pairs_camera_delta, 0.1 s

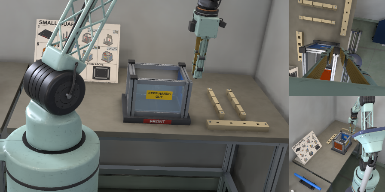R 218 -104 1728, -9 89 44, 9 44 -89, 28. Base. Camera 888, 9 -89 -44

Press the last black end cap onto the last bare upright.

position x=+0 y=+0 z=+0 grip=-28 | base forward=+0 left=+0 turn_left=+0.0
